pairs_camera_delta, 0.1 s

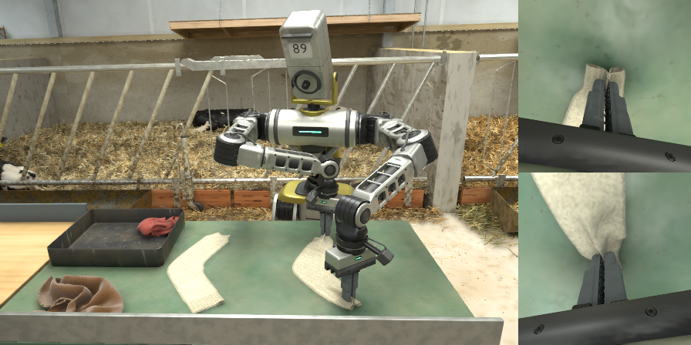R 206 181 1219, 3 95 31, -88 -12 45, 3. L 208 281 912, 3 95 31, -87 18 -46, 4. Base. Camera 1406, -3 -95 -31

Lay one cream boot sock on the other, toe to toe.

R: position x=-11 y=-42 z=-15 rotation rx=+0.0 ry=-0.1 rz=+0.1 grip=-1 | L: position x=-10 y=-43 z=-12 grip=-1 | base forward=+0 left=+0 turn_left=+0.0
